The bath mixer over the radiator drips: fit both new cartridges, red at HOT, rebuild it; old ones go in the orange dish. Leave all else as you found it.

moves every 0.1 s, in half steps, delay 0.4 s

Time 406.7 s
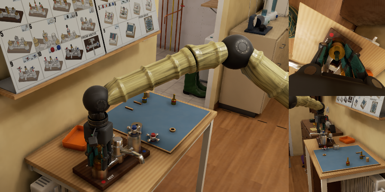C527 R470674465500600500404500529038e580589506

R500498500500396500500
R500498500500396500500
R500498500500396500500
R500498500500398500500
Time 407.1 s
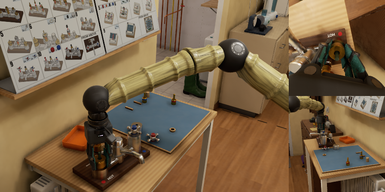C527 R470673465500600500412500453038e579594512

R500498500500396500500
R500498500500396500500
R500498500500396500500
R500498500500396500500
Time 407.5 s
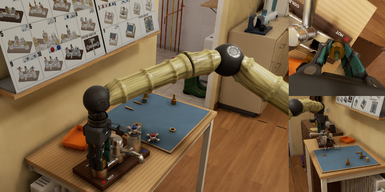C527 R470673465500600500472500404038e578600518

R500498500500396500500
R500498500500396500500e497516508
R500498500500396500500
R500498500500396500500
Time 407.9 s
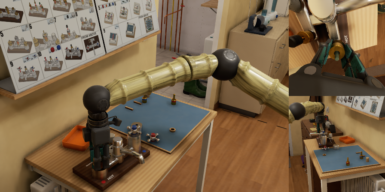C527 R470673465500600500549500413038e576606522

R500498500501398502500
R500498500501396502500
R500498500501394502500
R500498500501396502500
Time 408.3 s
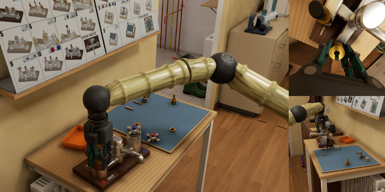C527 R470673465500600500596500473038e576611524

R500498500501396502500
R500498500501396502500
R500498500501396502500
R501498502501396502500
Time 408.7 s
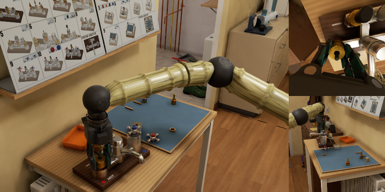C527 R470673465500600500587500550038e574615526

R501498502501420502500
R501498502500462500500
hold
hold
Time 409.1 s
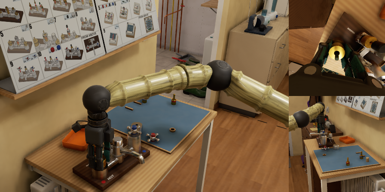C527 R470673465500600500525500597038e574619527

R500500500500524500512
R500500500500550500500
R500500500500576500500
R502500499500596500500
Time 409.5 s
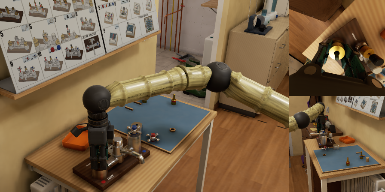C527 R470673465500600500499500600038e573621527

R502500499500602500500
R501500497500602500500
R500500500500604500500
R500500500498604501500
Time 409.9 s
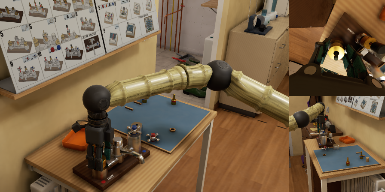C527 R470673465500600500542500591050e574620527

R500498500500604500500
R502498499500604500500
R501500497500604500500
R499500498500604500500
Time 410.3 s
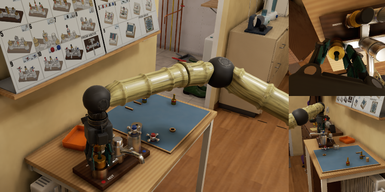C527 R470673465500600500594500535050e574616526

R499498498500604500500
R502498499500604500500
R500498500500604500500e510470487
R500498500500604500500
